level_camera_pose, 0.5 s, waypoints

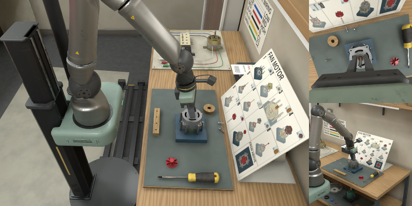R 131 685 661, 24 97 -5, -18 -1 -98, 21. Base. Camera 802, -1 69 72, 100 2 0
R533671415524597495482499402021 B500500500

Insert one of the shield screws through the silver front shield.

R529650418523597495479500402018
